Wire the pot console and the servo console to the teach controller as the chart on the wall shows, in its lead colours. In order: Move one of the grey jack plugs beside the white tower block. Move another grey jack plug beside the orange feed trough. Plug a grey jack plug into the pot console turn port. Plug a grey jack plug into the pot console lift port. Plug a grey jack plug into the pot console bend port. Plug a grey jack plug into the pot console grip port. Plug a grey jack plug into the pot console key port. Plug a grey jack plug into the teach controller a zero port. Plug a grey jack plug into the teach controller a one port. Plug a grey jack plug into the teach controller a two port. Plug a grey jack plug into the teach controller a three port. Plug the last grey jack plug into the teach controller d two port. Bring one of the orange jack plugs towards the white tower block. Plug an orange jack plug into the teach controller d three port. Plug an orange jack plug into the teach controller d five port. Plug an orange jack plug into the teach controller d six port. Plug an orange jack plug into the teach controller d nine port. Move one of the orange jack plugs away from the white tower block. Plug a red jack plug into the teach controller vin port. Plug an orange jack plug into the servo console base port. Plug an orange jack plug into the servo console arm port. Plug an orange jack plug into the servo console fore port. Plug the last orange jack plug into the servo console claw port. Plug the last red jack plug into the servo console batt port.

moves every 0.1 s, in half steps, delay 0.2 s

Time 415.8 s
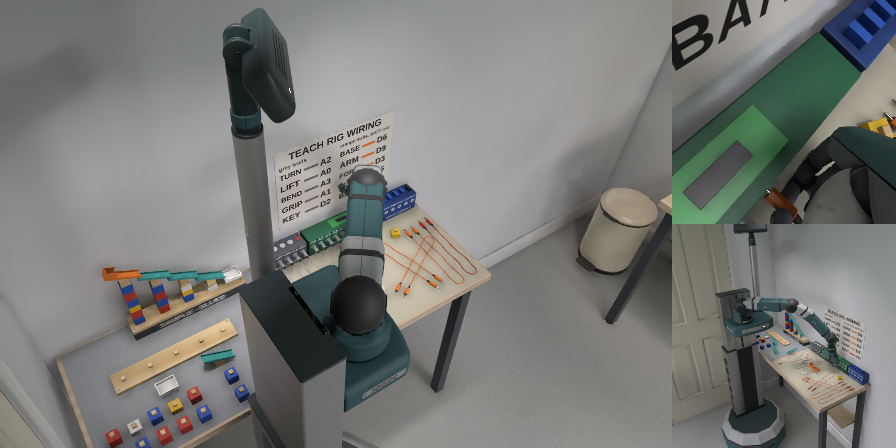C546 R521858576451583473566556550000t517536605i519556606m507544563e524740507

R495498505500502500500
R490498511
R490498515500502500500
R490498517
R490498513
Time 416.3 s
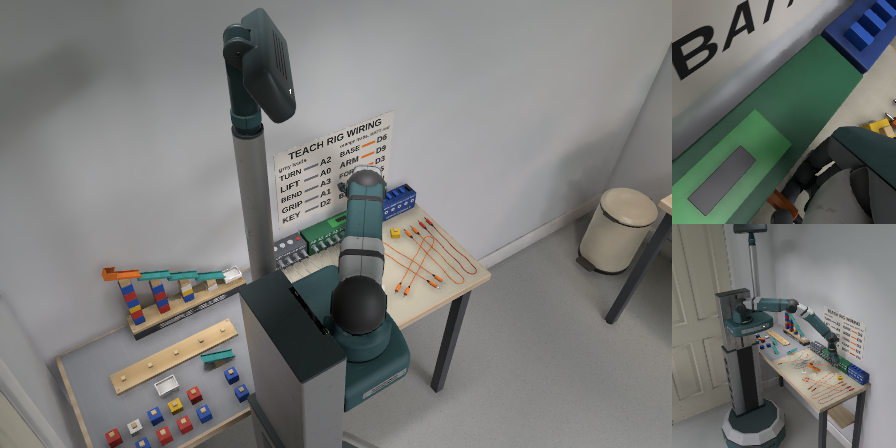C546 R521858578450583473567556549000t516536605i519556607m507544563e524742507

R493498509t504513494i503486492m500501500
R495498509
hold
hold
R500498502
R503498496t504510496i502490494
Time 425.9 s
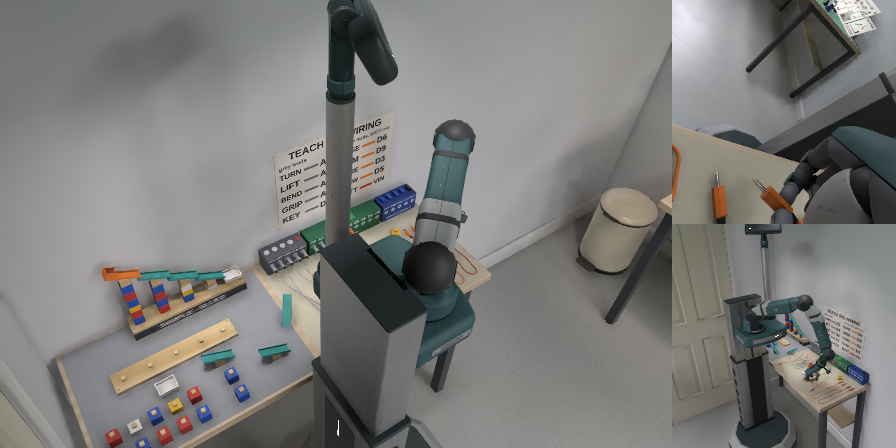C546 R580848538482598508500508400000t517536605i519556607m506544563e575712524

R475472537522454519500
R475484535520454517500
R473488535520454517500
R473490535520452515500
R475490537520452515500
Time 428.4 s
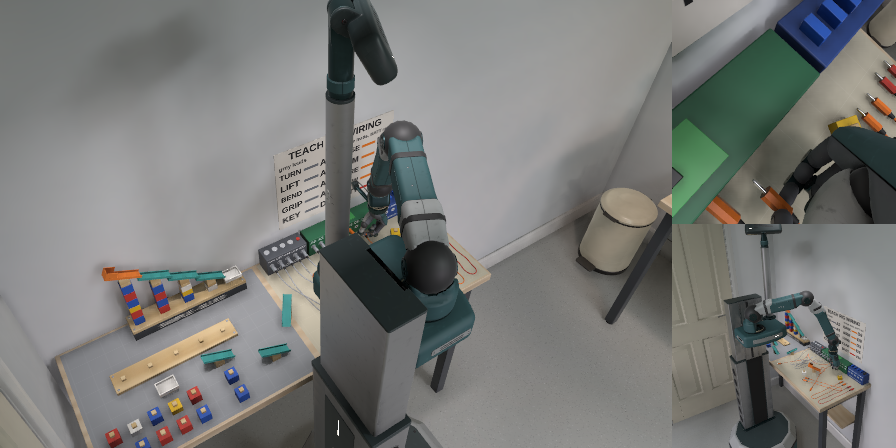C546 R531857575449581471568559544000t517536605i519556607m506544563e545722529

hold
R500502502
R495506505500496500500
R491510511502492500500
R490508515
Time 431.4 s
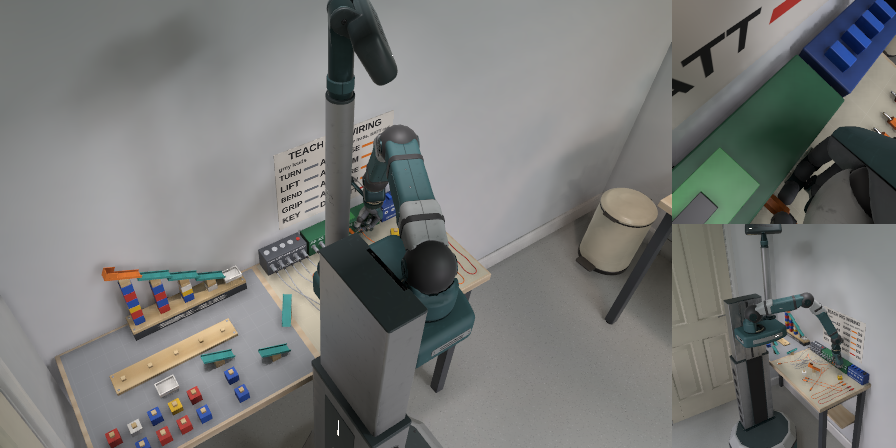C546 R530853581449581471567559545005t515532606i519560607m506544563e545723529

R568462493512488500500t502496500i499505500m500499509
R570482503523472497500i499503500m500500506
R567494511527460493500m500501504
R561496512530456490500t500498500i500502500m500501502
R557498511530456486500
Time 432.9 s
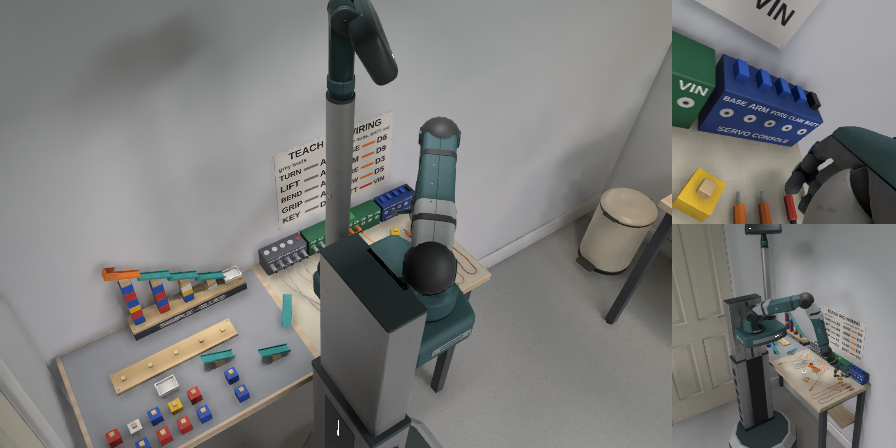C546 R574854587502600500514500599019t517523606i517571608m506543574e568719528

R500500498500500500500
R498504500
R486522502500494498500
R475540507500490498500
R475546505500492498500
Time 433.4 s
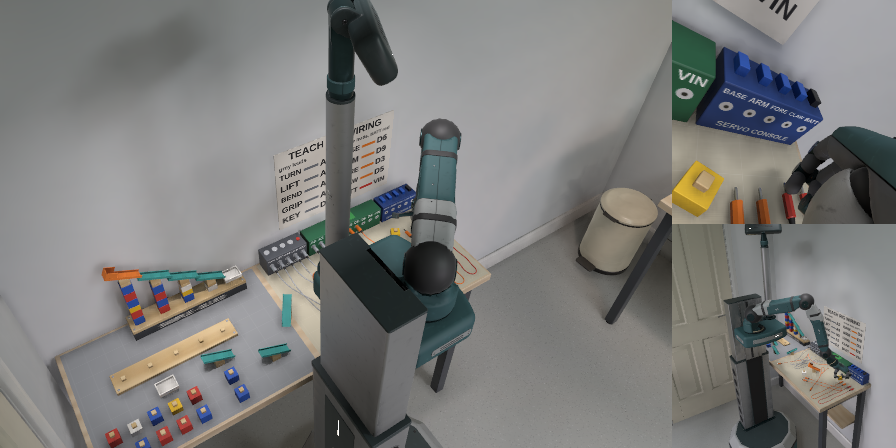C546 R572857587503600500511500599019t517523606i517571608m506543574e567720529

R484542502500496500500
R492534499
R496526499501504504500
R500516498503516510500t500502500i500497499m500500499
R504506497504528519500t500503500i500497500m500500501
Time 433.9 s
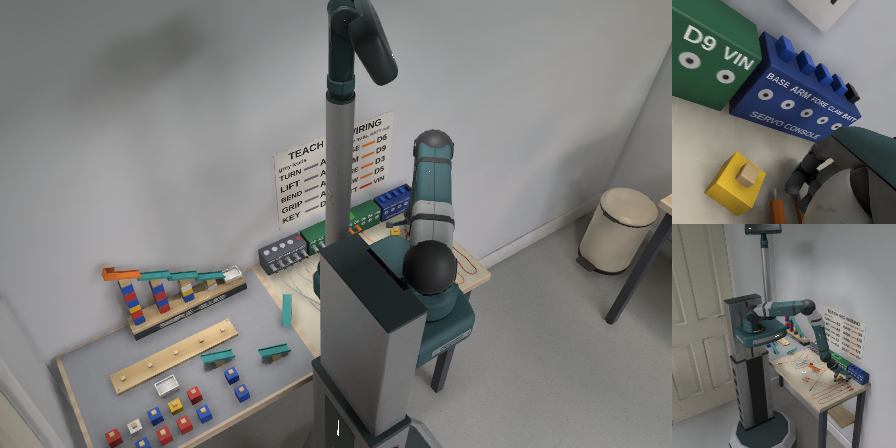C546 R569866588502600500510500600020t517523606i517571608m506543574e565730531

R507500495505536525500t500505499i500496499m500500499
R507500493507538527500t500510498i501491497m500500497
R507502493509534525500t501515495i502486494
R505502495508528519500t501512496m500500497
R504500497505516511500t500497502i499504503m500500503
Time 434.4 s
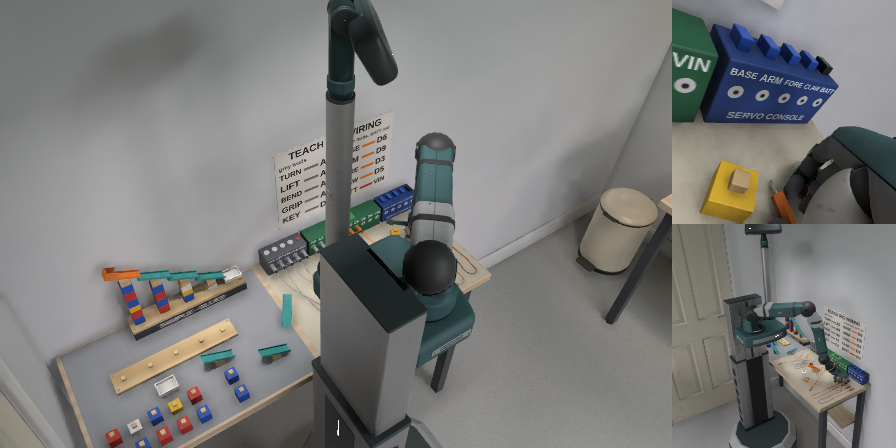C546 R570867587481598509541500591001t517535603i519559603m506543571e567731530

R503502496501506504500t500496502i500501503m500500502
R504502497t501502499i501495499m500500499
Rt501511495i502487494
Rt501513494i502486494m500500497
Rm500500497
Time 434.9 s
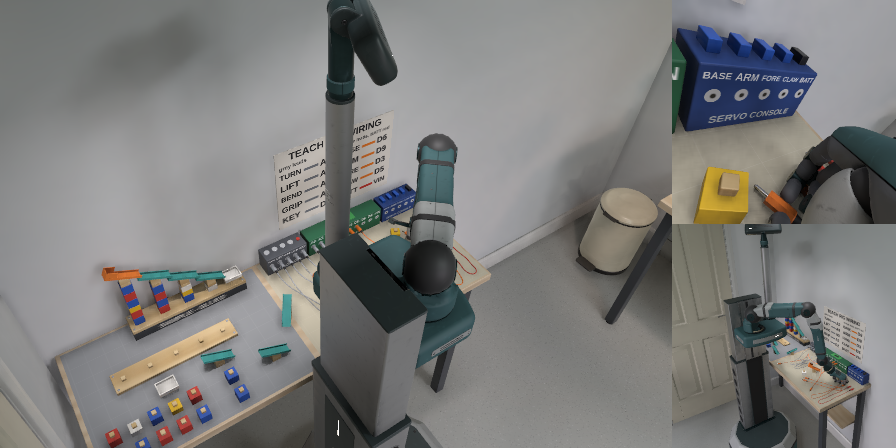C546 R570867586479597511545500589000t518535604i519557605m506543571e568732530

Rt501512495i502487494m500500497
Rt501513494i500487493m500500497
R500502500t502514493i500486492m500500497
Rm500500497
hold
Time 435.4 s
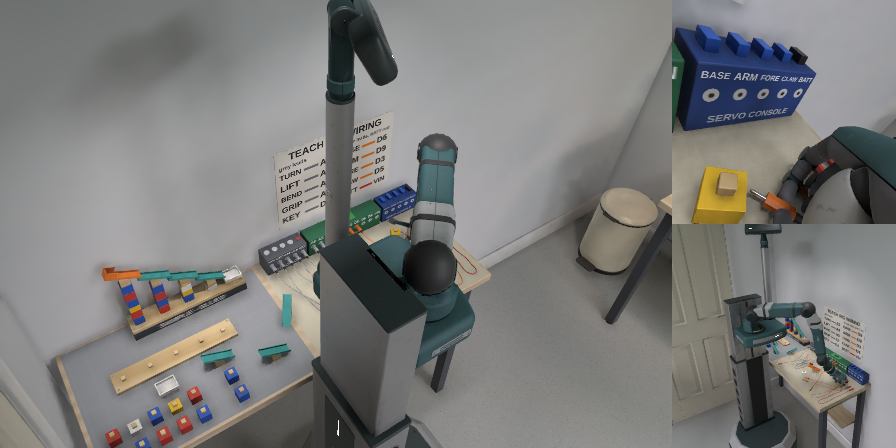C546 R571867586479597511545500589000t517536605i520556607m506544566e568732530

Rm500501498
hold
hold
R500500498
hold
R500500500
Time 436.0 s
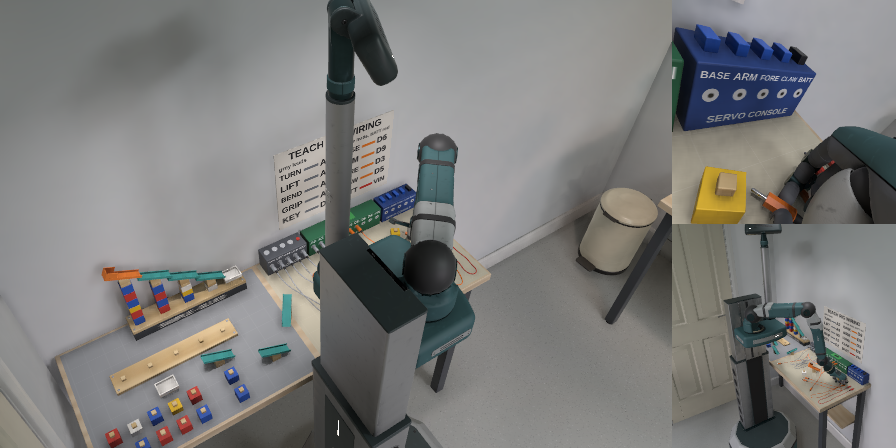C546 R571867586479597511545500589000t517536605i519556607m506545564e568732530

R500498500
R500492500
R500470500
R496444499500502502500
R487422494497504506500
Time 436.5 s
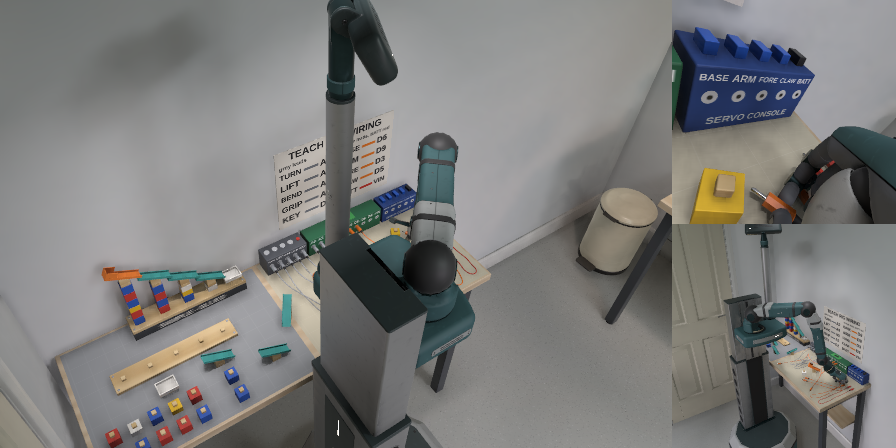C546 R571863586479597511545500589000t518536605i519556607m506545564e568729530

R473416488492508511500
R456434484483518520500
R442462478476528529500
R438484478472534531500
R438494478470536528500
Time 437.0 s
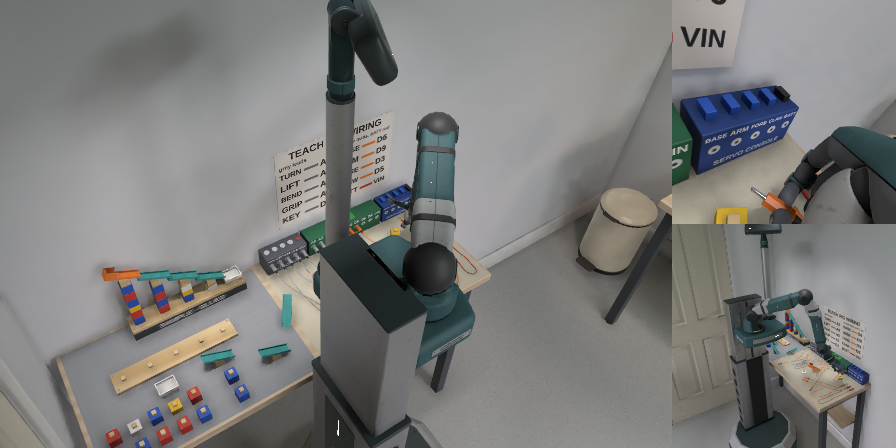C546 R562847583466594505555516582000t518536605i519556607m506545564e564711526

R436500478468538526500
R434508477469538522500
R432522481472532516500
R435538489476522511500
R449546507485510506500
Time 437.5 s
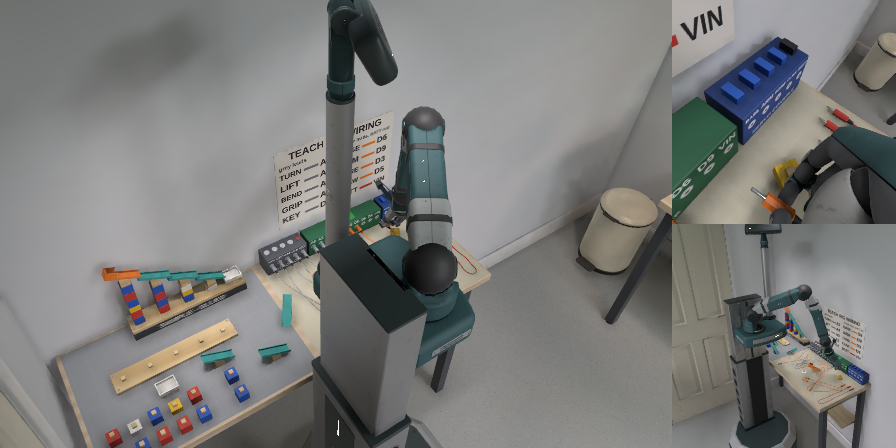C546 R544848577446584496571547552000t518536605i519556607m506545564e554710526

R467544524
R483528520
hold
R500500500
hold
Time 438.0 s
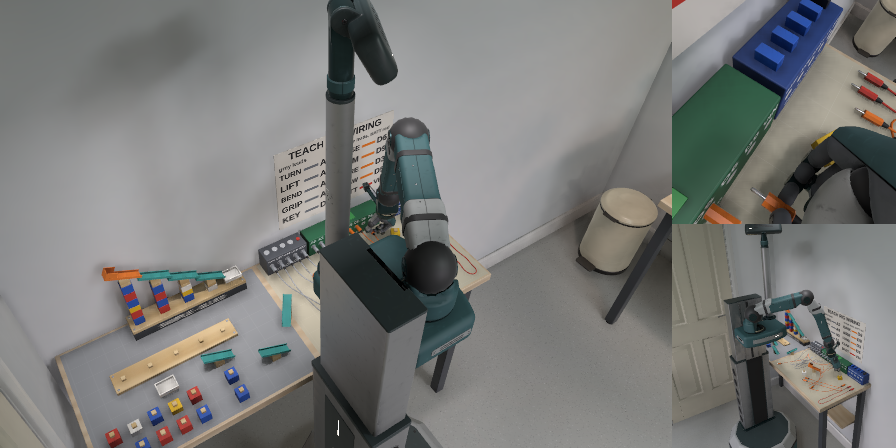C546 R536857580444583493572553546000t518536605i519556607m506545564e549719529

R500500502500498500500t502513493i503486490m500501499
R495502509502496500500
R492502515502492498500
R490502517
R490502517500496500500
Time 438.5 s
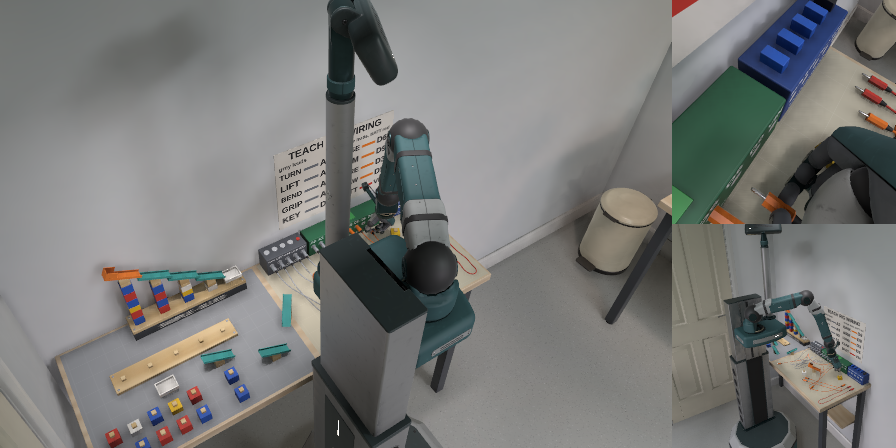C546 R536857581445583492571552548000t518536605i519556607m506546563e549720529

R490500517
R492498513502498500500
R495498507
hold
hold
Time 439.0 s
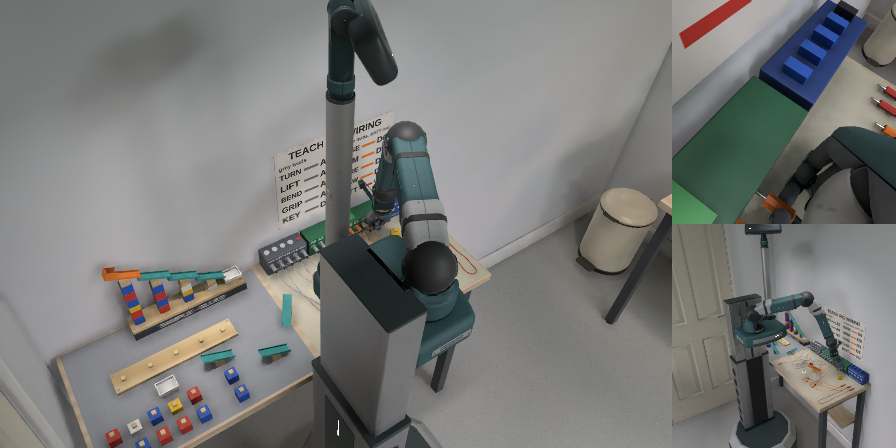C546 R534857585445583491570551550000t518536605i519556607m506546563e548722530

hold
R495500505
R493500511498502500500
R490500515
R490498517500502500500
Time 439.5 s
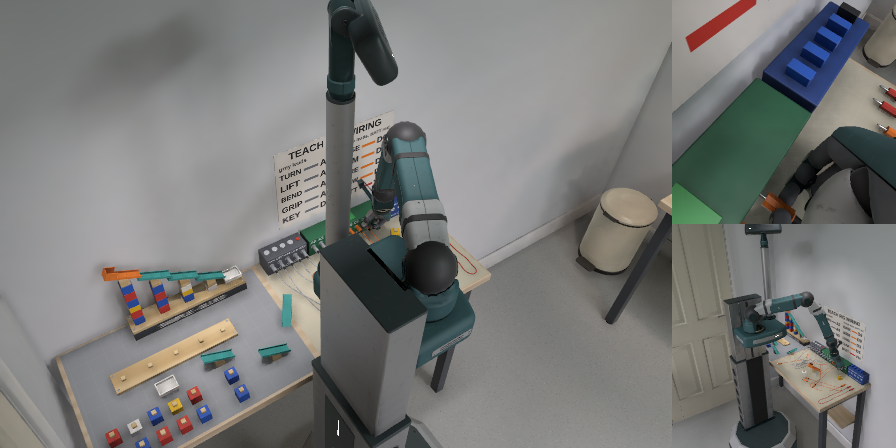C546 R533857585445583491570552549000t518536605i519556607m506546563e547723530

R490498515
R493498511
hold
hold
hold
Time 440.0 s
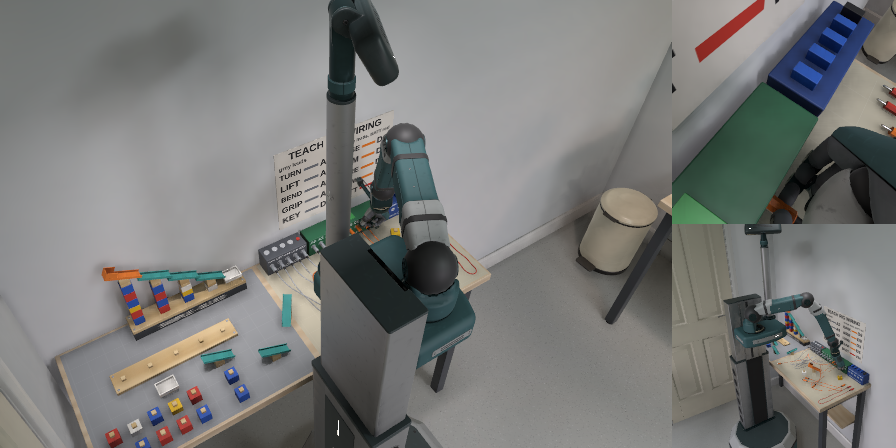C546 R532857587444583491570552548000t517536605i519556607m506546563e547724530

R500498502t503512494i503485489
R502500496t503509496i503488492
Rt501503499i501496498
R502498498500500500500t500499500i500501500
R510486497500502500500t499496501i499503500
R523472493500504500500t499495501i499505500
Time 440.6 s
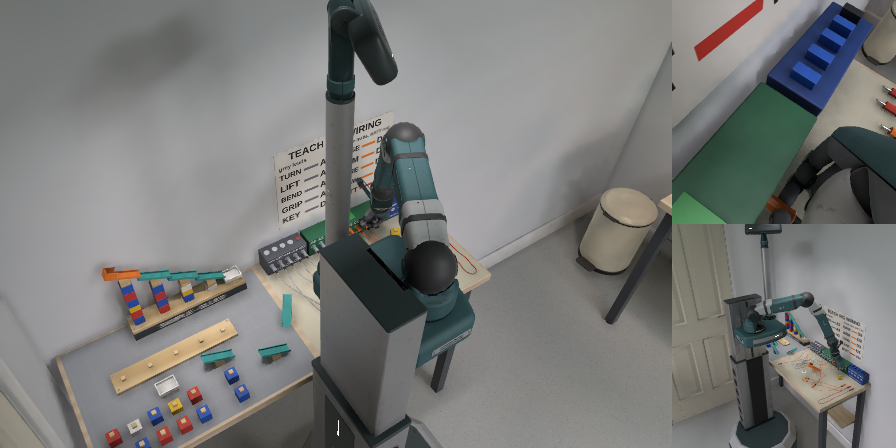C546 R532857587444583492570552549001t518535606i519556607m506546563e547723530

R541458481500506500500t500493501i499509500m500499505
R553450467500508500500t500496500i499507500m500498507
R563462448502506498500m500498507
R572478431504500497500m500499507
R577492421507498495500
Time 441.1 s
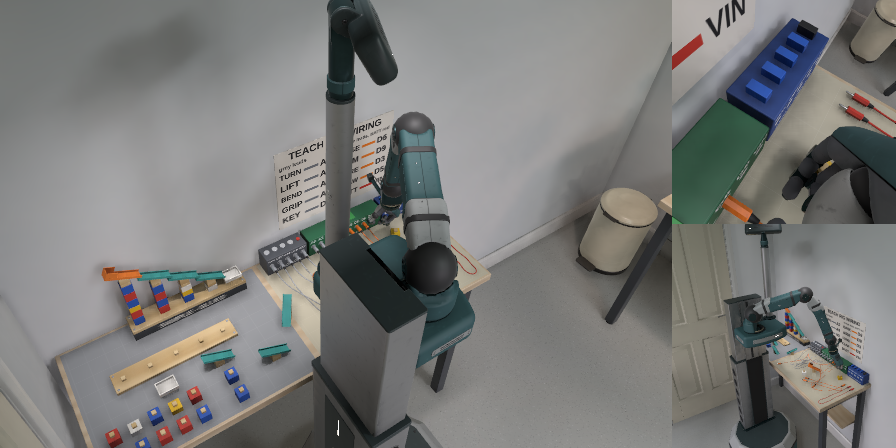C546 R545847578445583496573551546011t517529606i517566607m506543570e553711527

R577496419507498495500
R577500417505498493500
R579500418505500493500
R580500416505502493500m500500501
R579498418505504493500
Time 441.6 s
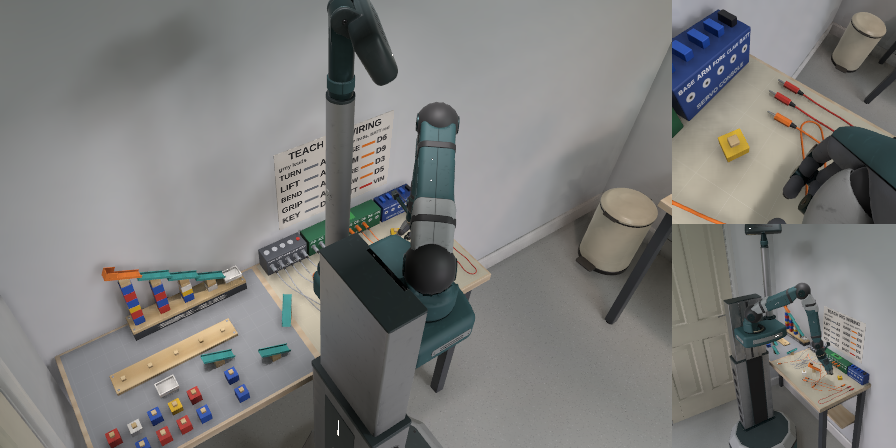C546 R565847557450587501576543549011t517529606i517566607m506543574e567703522

R579500418505506491500
R582500416505506491500
R582500416503508490500
R582500416503510490500
R580500416504512488500
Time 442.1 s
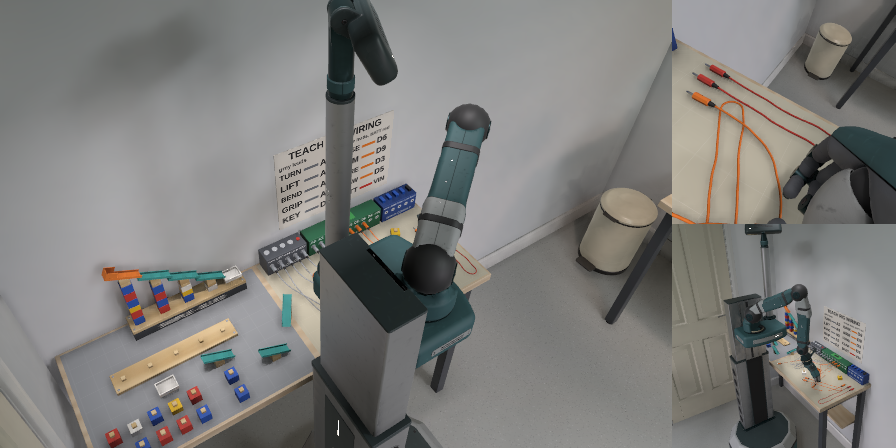C546 R583846537457590507581535547011t517529606i517566607m506543574e584702516

R577500419502514488500
R568500430501512490500
R554500444499510492500
R530500468499506496500
R514500488
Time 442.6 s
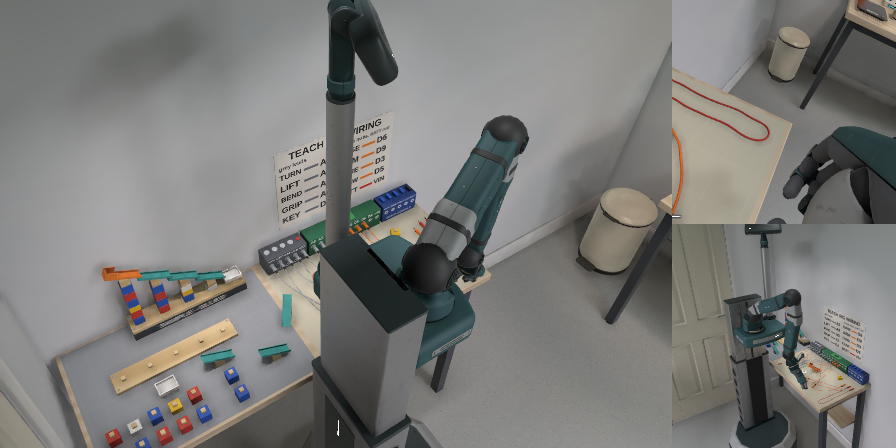C546 R601846519466593513588527539011t517529606i517566607m506543574e601703507

R504500497
hold
hold
hold
B504500500
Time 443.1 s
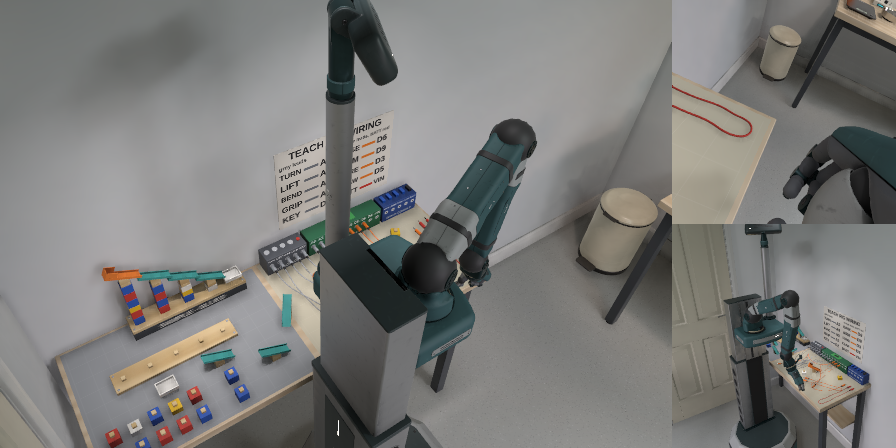C546 R602846517467593513589527537011t517529606i517566607m506543574e603703506

B514500500
B528500500
B542500500
B553500500
B559500500
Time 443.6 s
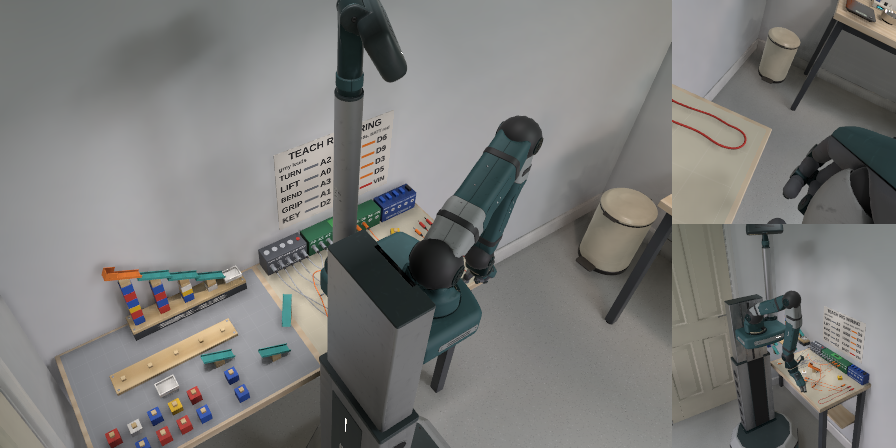C546 R614846524467593513589527538011t517529606i517566607m506543574e612703511

B561500500
B558500500
B550500500
B539500500
B525500500
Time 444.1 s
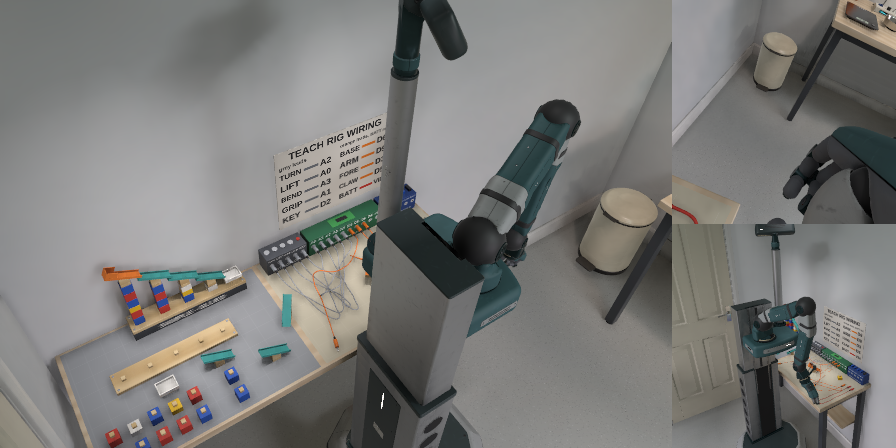C546 R637846539466593512589527537011t517529606i517566607m506543574e637703528

B511500500
B502500503
B499500507
B499500513
B500500519
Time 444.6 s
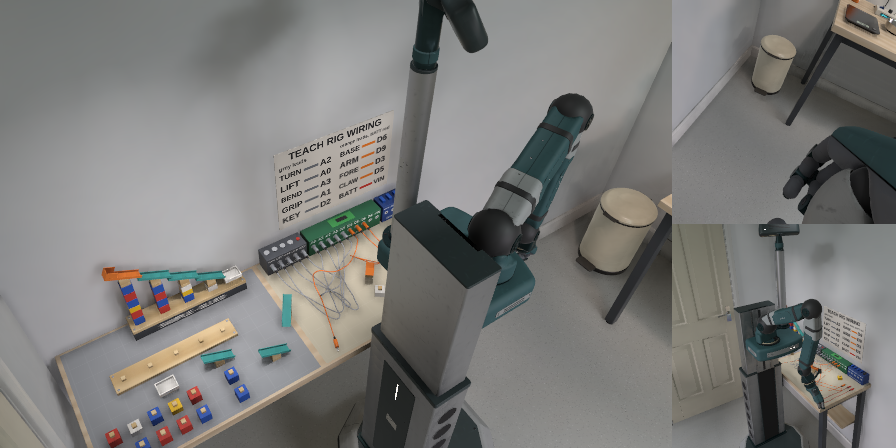C546 R641846543466593512588527539011t517529606i517566607m506543574e642703532

B500500524
B500500529
B500500533
B500500538
B500500543
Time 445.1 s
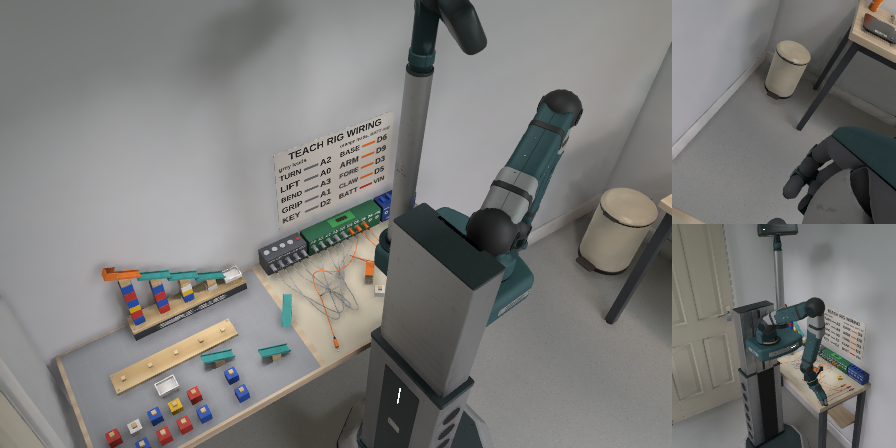C546 R634846548466593509585527546011t517529606i517566607m506543574e635703537

B500500548
R498500499 B500500552
B500500556
B500500561
B500500564
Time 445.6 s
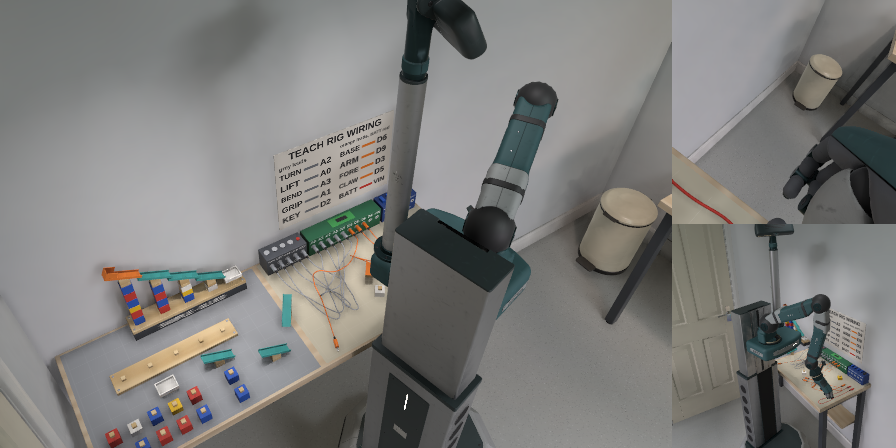C546 R616846557464593502574527562011t517529606i517566607m506543574e622703545

R499500502 B500500567
B500500571
B500500574
B500500577
B500500579
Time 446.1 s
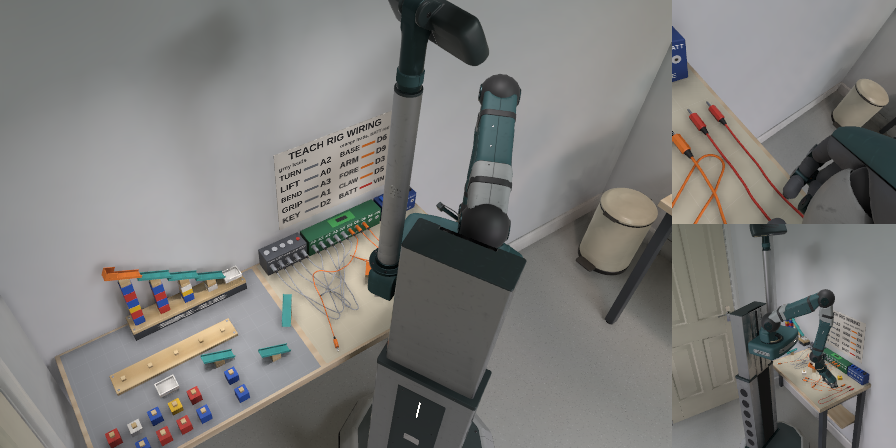C546 R593846563465593494558527577011t517529606i517566607m506543574e600703553

B500500582
B500500584
B500500586
B500500587
B500500588
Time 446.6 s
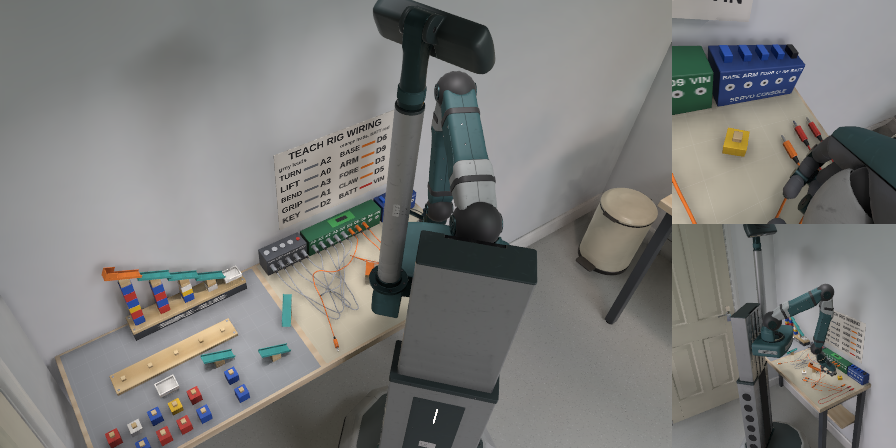C546 R564846562468593484532527591011t517529606i517566607m506543574e573703554

B500500590
B500500590
B500500590
B500500590
B500500590
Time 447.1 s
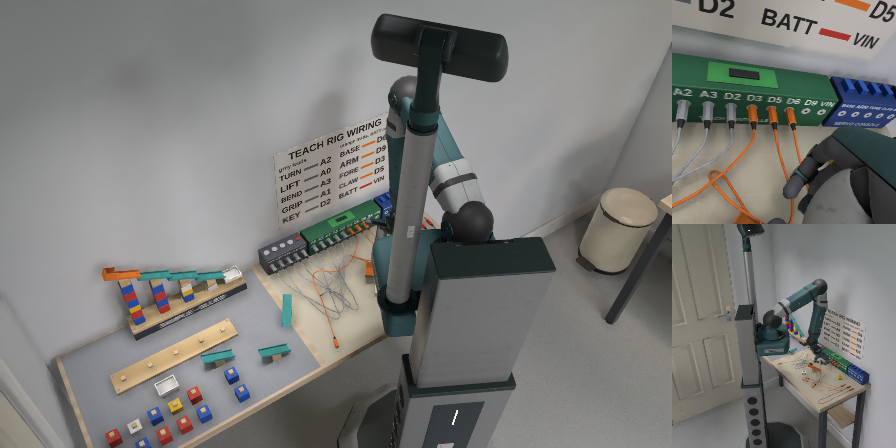C546 R533846551475593474501527596011t517529606i517566607m506543574e544703547

B500500589
B500500588
B500500587
B500500585
B500500583
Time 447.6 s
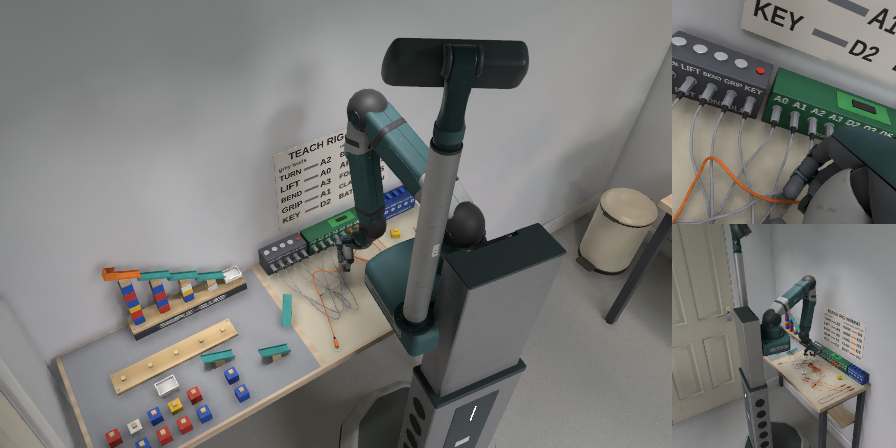C546 R506846529485593467468527591011t517529606i517566607m506543574e520703530

B500500581
B500500578
B500500575
B500500572
B500500570
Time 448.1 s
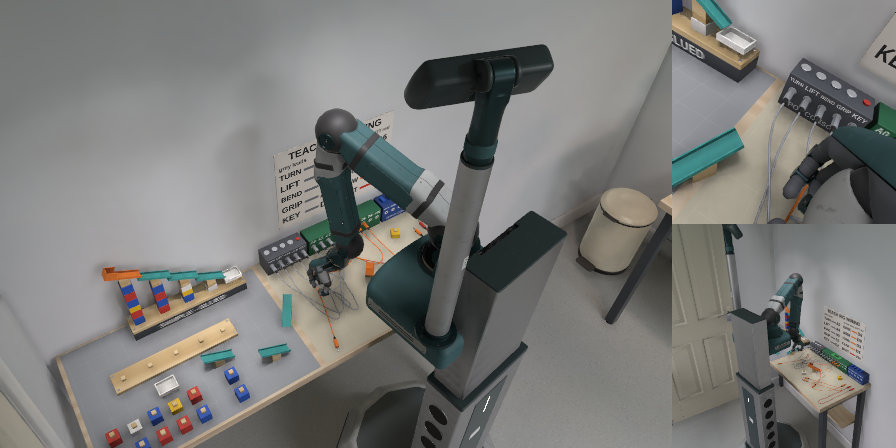C546 R492846507494593465445527579011t517529606i517566607m506543574e503703510

B500500566
B500501562
B500501558
B500501554
B500501550
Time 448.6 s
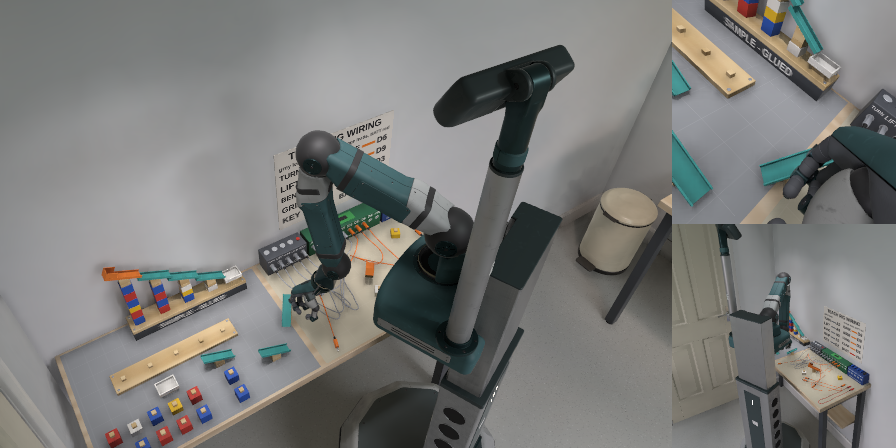C546 R484846483504593464427527563011t517529606i517566607m506543574e495703490

B500501545
R502500501 B500501540
B500501536
B500501531
B500501526
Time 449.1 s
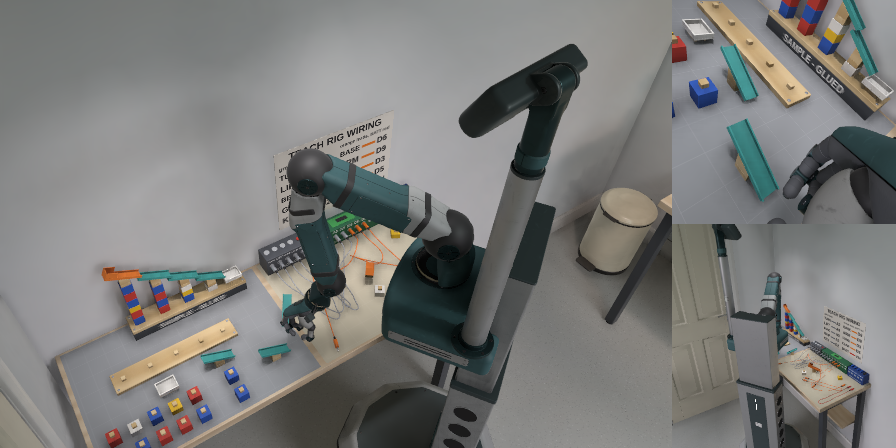C546 R482846468509593465418527551011t517529606i517566607m506543574e491703476

B500501520
B500501515
R499500501 B500501510
B499501505
B497501497
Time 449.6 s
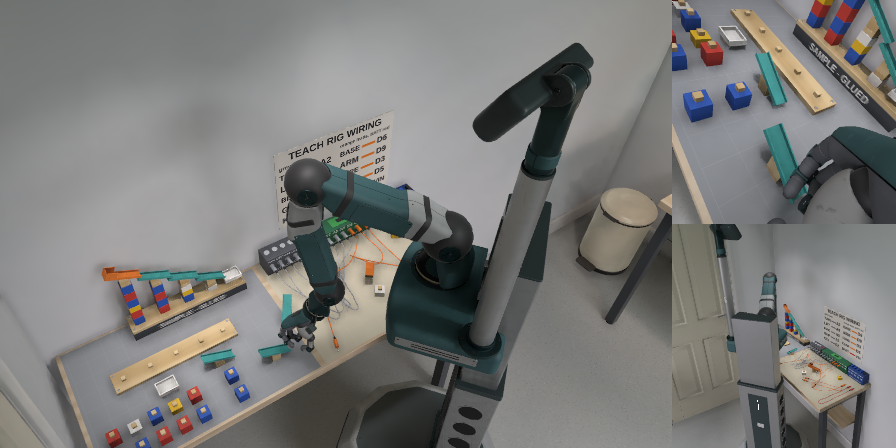C546 R482846462511593466415527546011t517529606i517566607m506543574e491703470

B493501485
B488501470
R501498501 B482501457
B477502448
B473502439
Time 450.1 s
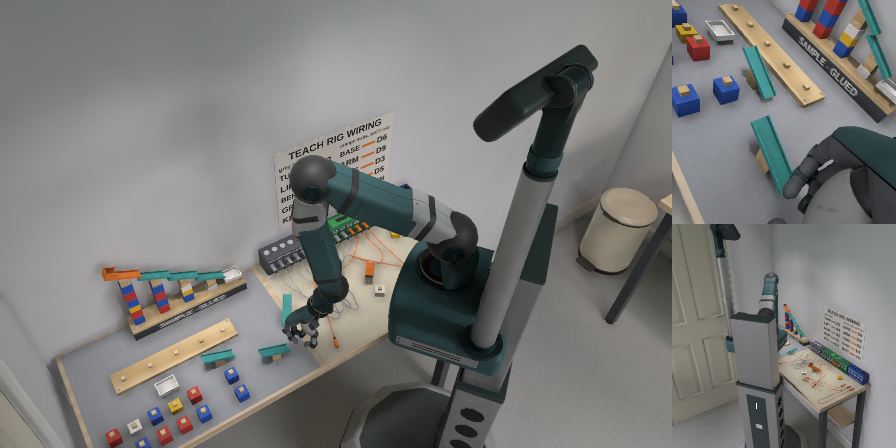C546 R488846470507593465421527555011t517529606i517566607m506543574e496703476

R502500501 B470502434
B469502430
B469502428
B470502429
B472502433
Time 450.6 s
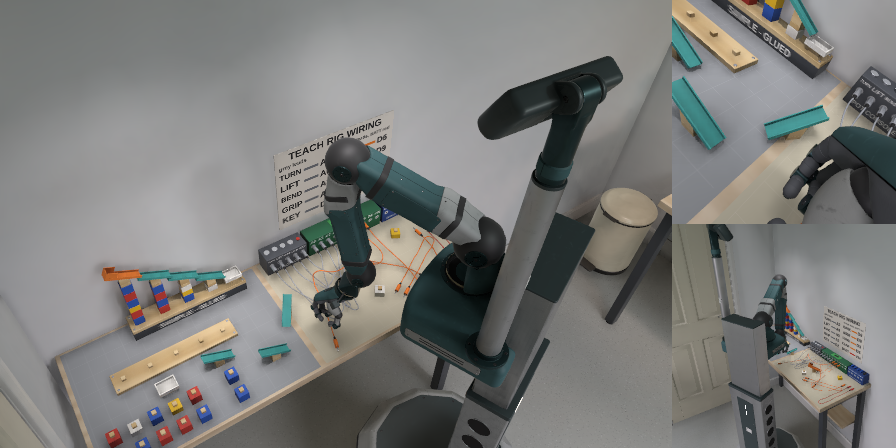C546 R505846486499593464436527572011t517529606i517566607m506543574e516703490

B475502441
B479501452
B484501464
R500500500 B490501477
B496500489
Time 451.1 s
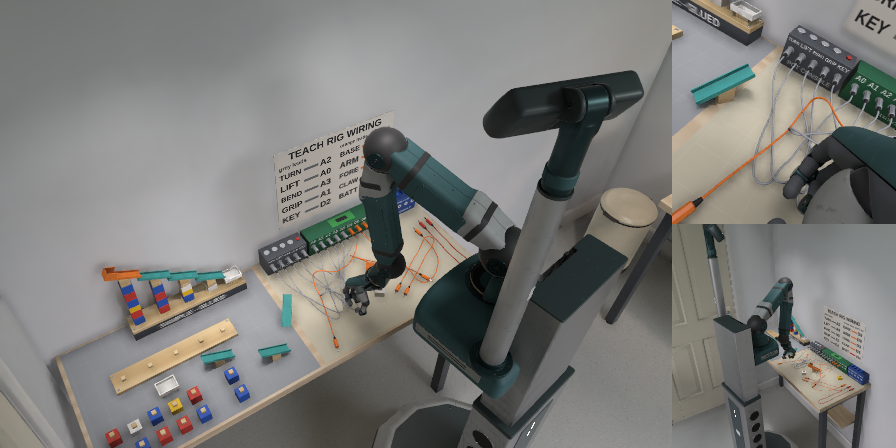C546 R524846496491593466452527584011t517529606i517566607m506543574e534703498

R498500500
hold
hold
hold
hold
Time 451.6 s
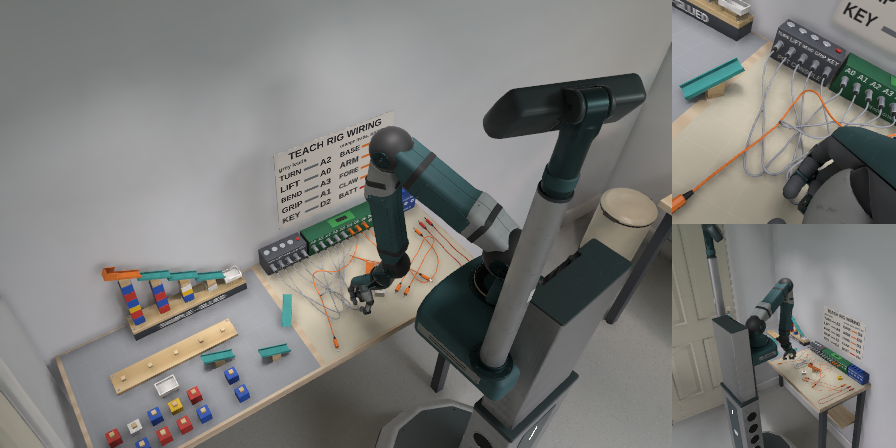C546 R524846496491593465453527584011t517529606i517566607m506543574e535703498

hold
hold
hold
R520500513504502501500
R540500530508504500500t500499500
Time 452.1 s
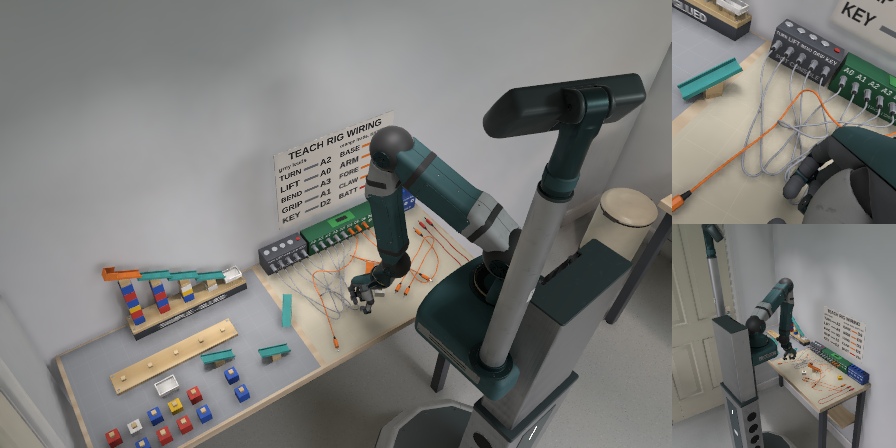C546 R524846497491594466453526584011t517529606i517566607m506543574e536703498

R561500546512504501500
R575498555516504500500t500498500i500501500
R582500559519504496500t500499500
R584500561522504495500t500499500i500501500
R586502562522504493500i500501500
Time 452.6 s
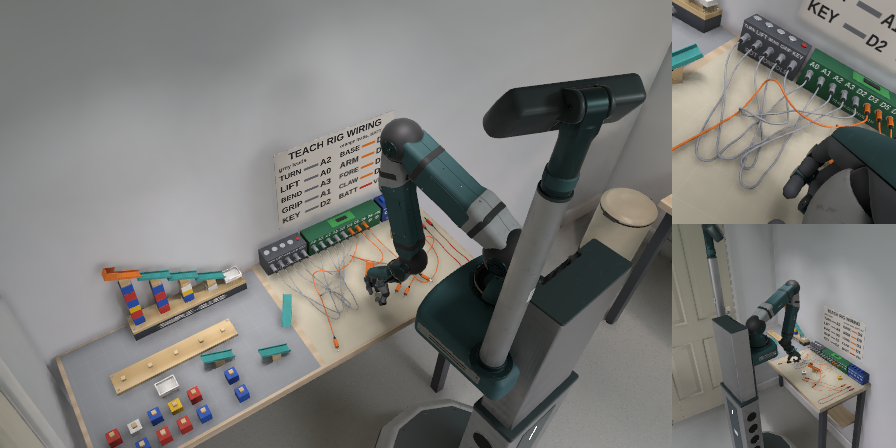C546 R539846508490597477456517588013t517527606i517567608m506543574e545706512

R584506561523504491500t500499500
R582518559521504491500
R577528556519506490500
R565534547514508491500
R549534536510506494500
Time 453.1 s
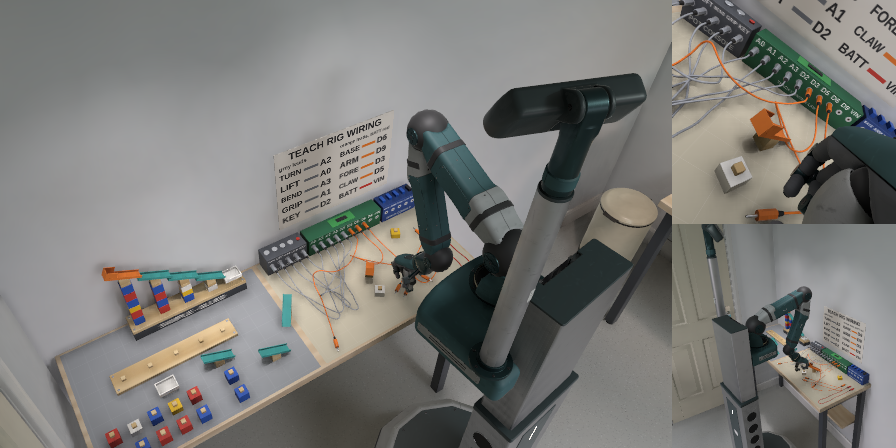C546 R562850525498600497461502592014t517526606i517568608m506543574e563713528

R526522519505504497500
R511508507502502499500
hold
hold
R495526497500498500500t500499500i500501500
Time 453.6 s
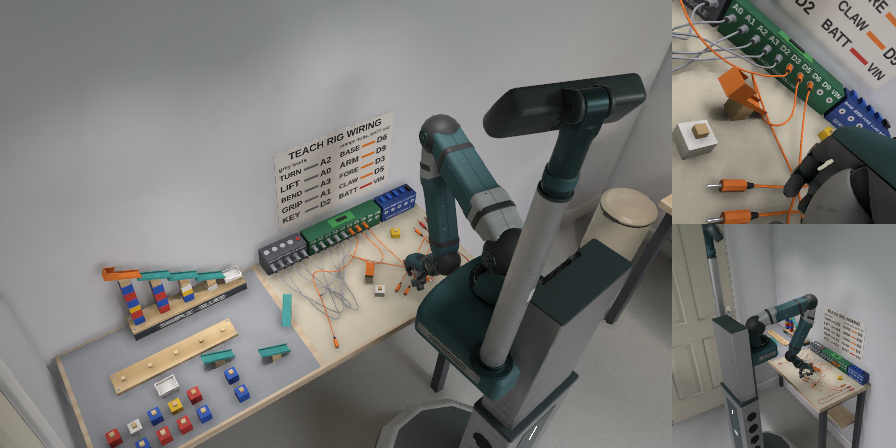C546 R567854528500600500463500593014t517526606i517568608m506543574e569719533

R489550493500494500500
R489554493
R493544496
R493530496500498500500
R491518496500496500500t500505500i500495500
